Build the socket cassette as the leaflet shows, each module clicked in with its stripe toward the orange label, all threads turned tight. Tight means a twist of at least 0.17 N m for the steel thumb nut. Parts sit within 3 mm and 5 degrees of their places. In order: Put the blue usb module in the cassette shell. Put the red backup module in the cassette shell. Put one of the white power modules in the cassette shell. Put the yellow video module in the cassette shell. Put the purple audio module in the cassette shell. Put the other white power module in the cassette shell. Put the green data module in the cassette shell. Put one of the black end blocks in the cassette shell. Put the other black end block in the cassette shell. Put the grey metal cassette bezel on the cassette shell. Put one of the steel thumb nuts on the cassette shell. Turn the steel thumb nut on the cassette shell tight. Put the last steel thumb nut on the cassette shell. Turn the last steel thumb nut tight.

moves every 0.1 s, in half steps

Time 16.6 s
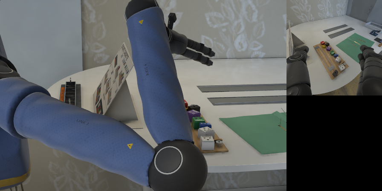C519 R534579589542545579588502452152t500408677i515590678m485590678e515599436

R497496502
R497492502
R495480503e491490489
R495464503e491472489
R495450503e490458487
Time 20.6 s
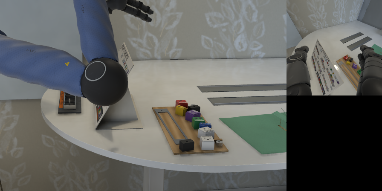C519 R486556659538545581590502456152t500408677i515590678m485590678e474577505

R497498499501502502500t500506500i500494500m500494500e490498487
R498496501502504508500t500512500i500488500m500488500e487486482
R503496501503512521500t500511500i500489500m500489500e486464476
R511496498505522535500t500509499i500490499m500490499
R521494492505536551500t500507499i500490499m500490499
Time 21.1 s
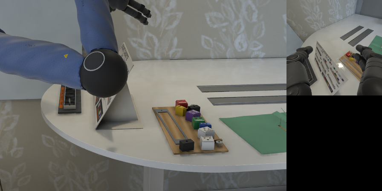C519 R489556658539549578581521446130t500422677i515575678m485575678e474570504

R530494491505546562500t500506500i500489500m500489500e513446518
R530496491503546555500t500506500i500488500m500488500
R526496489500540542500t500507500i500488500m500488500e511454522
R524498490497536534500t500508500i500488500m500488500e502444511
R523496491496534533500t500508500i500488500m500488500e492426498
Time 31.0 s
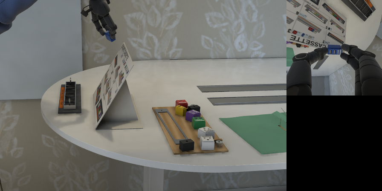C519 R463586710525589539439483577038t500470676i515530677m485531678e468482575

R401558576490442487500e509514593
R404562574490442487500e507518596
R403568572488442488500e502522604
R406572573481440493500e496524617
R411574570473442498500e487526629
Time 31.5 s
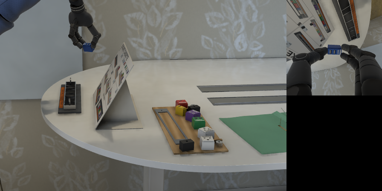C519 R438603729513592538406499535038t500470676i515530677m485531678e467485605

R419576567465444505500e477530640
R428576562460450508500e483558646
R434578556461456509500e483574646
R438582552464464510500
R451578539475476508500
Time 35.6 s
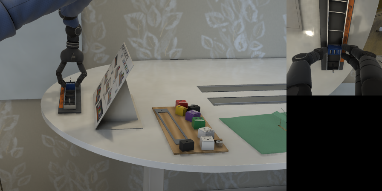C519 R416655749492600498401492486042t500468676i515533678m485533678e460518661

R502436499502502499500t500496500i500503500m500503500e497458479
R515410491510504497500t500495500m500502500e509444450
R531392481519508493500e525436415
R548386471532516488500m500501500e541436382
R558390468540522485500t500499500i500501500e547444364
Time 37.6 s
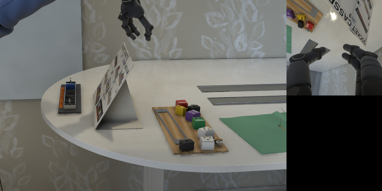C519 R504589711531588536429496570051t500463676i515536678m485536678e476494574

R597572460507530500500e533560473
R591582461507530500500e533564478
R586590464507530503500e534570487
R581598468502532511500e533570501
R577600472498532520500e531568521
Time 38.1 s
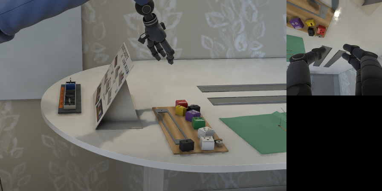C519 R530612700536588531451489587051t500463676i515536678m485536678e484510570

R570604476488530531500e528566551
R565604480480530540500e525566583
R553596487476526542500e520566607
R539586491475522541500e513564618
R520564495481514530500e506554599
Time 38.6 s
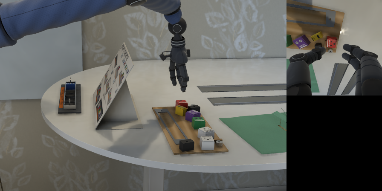C519 R546640694507599510478492597051t500463676i515536678m485536678e490526591

R506544499488508519500e501540572
R497524499
R496510500498502501500
hold
hold
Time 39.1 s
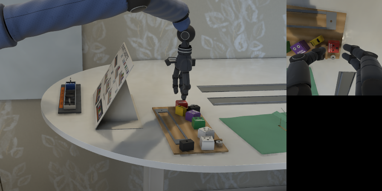C519 R546647693499600505483495598051t500463676i515536678m485536678e490531599

hold
hold
hold
R496496500
hold
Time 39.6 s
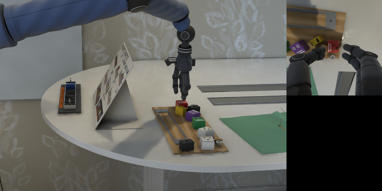C519 R547647694499600505483495598051t500463676i515536678m485536678e490531600

hold
hold
R499500503499500498500
R501506502
R500520500
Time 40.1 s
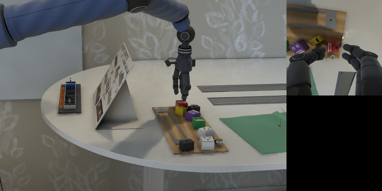C519 R547648694499600504483496598051t500463676i515536678m485536678e490531600

R499532498
R497538499
R496536500
R497524502
R497510502
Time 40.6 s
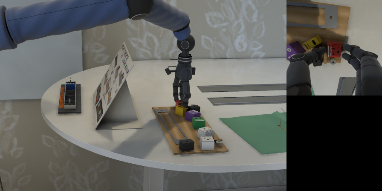C519 R547657694499600504483496598051t500463676i515536678m485536678e492537601

R496502500
hold
hold
hold
Rt500504500i500496500m500496500
hold
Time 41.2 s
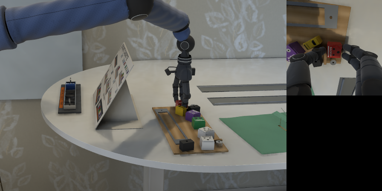C519 R547658694499600504483496598048t500464676i515535678m485535678e492538601

Rt500504500i500496500m500496500
Rt500504500i500496500m500496500
Rt500500501i500496500m500496500
Ri500501500m500500501
Rt500510497i500494498m500494498
Rt500521493i500487496m500486496
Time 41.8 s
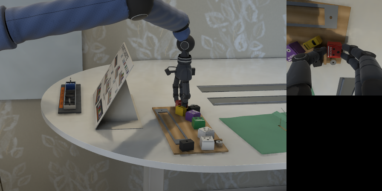C519 R547658694499600504483496598041t500468676i515531677m485531678e492538601

Rt500528489i500480494m500480493
Rt500526491
R496494500i500479494m500479494
R496490500
R497474502
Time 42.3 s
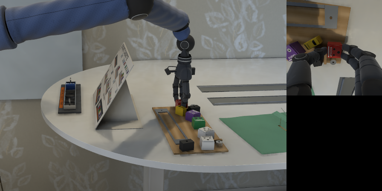C519 R547657694499600504483496598039t500469676i515531677m485530678e492537600

R497454502
R492426502501496497500e491460496
R481402504504490491500e488442477
R466386509509476480500e485426448
R451384511514456466500e483422417
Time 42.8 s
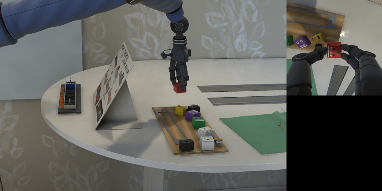C519 R543634695509599509469494595039t500469676i515530677m485530678e489524593

R440384513516436453500e477418404
R432392515512422446500e472424407
R426396521502416450500e468426431
R424400525491414454500e464428459
R422402529480414463500e459426483
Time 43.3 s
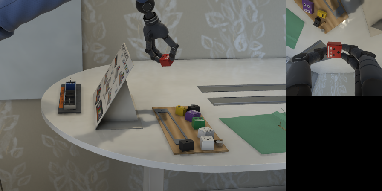C519 R526606701537588530415520548039t500469676i515530677m485530678e480501573

R417406529472416473500e454424502
R414410531469418476500e453424515
R409416531468416477500e450426521
R402424531467414476500e448430527
R397436534468416477500e449436531
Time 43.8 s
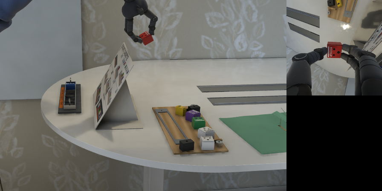C519 R502584709534589532416543468039t500469676i515530677m485530678e466479577

R390452538470418478500e451442534
R385468541472416477500e454450540
R380486542474414476500e458458542
R382504541474414476500e462466546
R385524537476414475500e468476552
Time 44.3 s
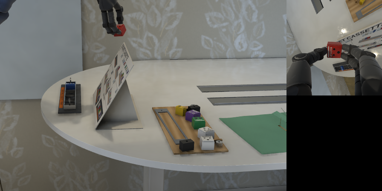C519 R472580720529590533476540411039t500469676i515530677m485530678e452465589

R387540538477414474500e472482559
R391552536477414474500
R395562535479414473500
R400572532481412472500e483504573
R406578531481414472500e482508579
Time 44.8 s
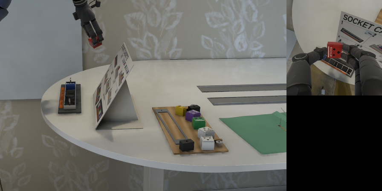C519 R445597730525590535556516419039t500469676i515530677m485530678e444461607

R411582530477414477500e483514588
R415588530468412482500e480522598
R423588530461412489500e479530608
R427594530452412498500e471540623
R435594528454424505500
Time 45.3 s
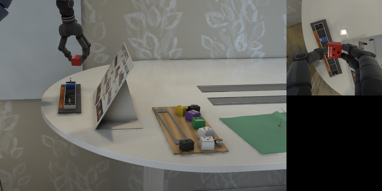C519 R424622737512598517598491485039t500469676i515530677m485530678e436466636

R446592523459438509500
R458582516470458509500e511576592
R473572509483478506500e528576562
R488558503492490502500e527560540
R495540499e525544522
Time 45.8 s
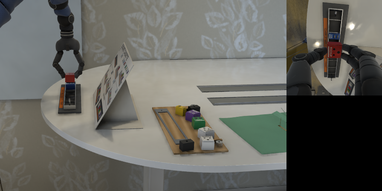C519 R417642740504600499599496514039t500469676i515530677m485530678e437483658

R496522498e527534507
R496510498e528528500
R497502499e521520497
hold
hold
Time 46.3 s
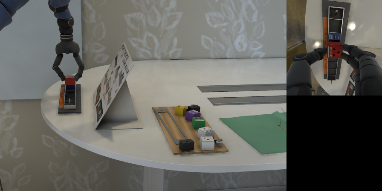C519 R416645740504600500599496514039t500469676i515530677m485530678e442489659

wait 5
R499498498
hold
R497498499
hold
hold
R497502499502500499500
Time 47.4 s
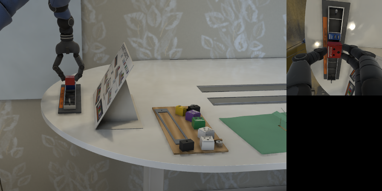C519 R416645740504600500599496514039t500469676i515530677m485530678e442488659

R497506499
R497516499502500499500
R497528499
R497534499
R498532501e522538513
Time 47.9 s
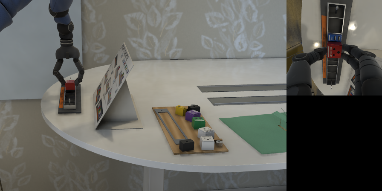C519 R416651740504600501599495514039t500469676i515530677m485530678e443492661

R497524499e529542506
R497516499e527538502
R497514499e518528503
R497514499e509520506
R497516499e505516509
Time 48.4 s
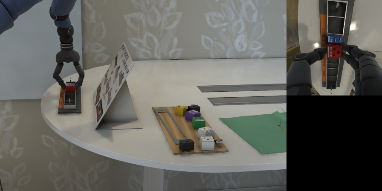C519 R416655740504600501599495514039t500469676i515530677m485530677e448499662

R497514499e502514508
R497512499e503512505
Re502510503
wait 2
R497502499t500513496i500490498m500489497
R497500499t500499500i500499500m500499500
R497494499t500499500i500501500m500501500
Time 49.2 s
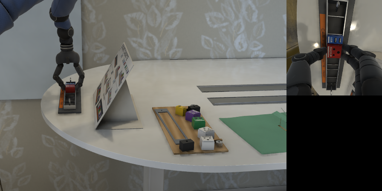C519 R416656740505600501599495514041t500467676i515531677m485531678e448500662

R497486499t500498500i500503500m500503500
R498464497t500497500i500504500m500504500
R503438493503502498500
R518414480511510496500
R537402464519520493500t500498500m500502500
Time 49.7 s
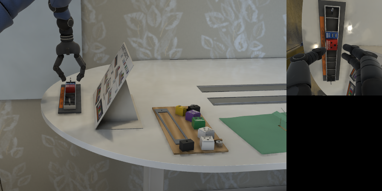C519 R419642738507600506599492508049t500464676i515535677m485535678e448492654

R553402449530534491500
R563406441538548489500i500501500e539444364
R570408434541560491500e535450357
R570410434540566497500e530460360
R573414435533568504500e524470369
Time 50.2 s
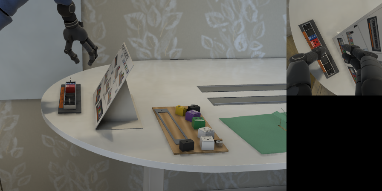C519 R438617721524592532589492456051t500463676i515536677m485536678e457477618

R578418436524568509500e516474376
R581422437515568514500e510480384
R584424433513570518500e507484388
R584426433513568518500e503488393
R586426429512568516500
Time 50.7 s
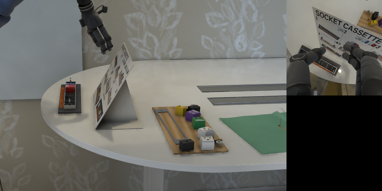C519 R461597703530591530546514412051t500463676i515536677m485536678e459471586

R586432429512568516500
R588436428514568515500e500506407
R592444428515568514500e498508412
R594452424514568512500e500514416
R598466422514568512500e506522421
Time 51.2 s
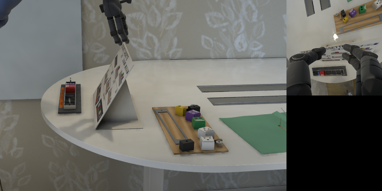C519 R486582681534591523483530406051t500463676i515536677m485536678e458472560

R601476420516570511500e511530426
R599494419518568510500e514536431
R599510419520568509500e519544435
R597528421520568506500e522552440
R596540423520568506500e525558445
